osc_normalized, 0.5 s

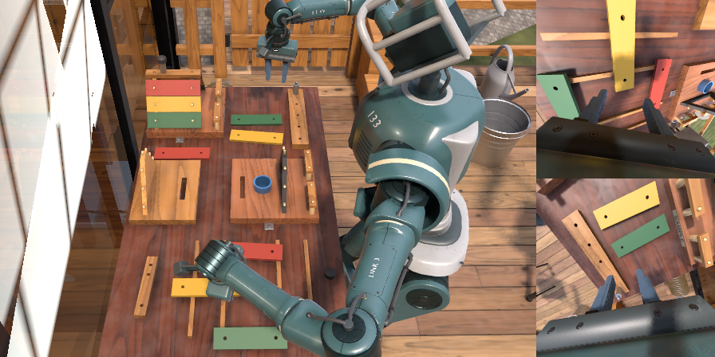R 420 -360 148, 0 0 -100, 100 0 0, 38. L 358 318 85, -1 -40 -92, -1 -92 40, 62. Base. Camera 142 940 1098, 15 -67 -72, -97 -24 2

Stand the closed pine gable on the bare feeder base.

[0.000, 0.000, 0.000, 0.000, 0.000, 0.000, 0.32, -0.002, -0.002, 0.002, 0.000, 0.000, 0.000, -0.13, 0.179, 0.051, 0.359]
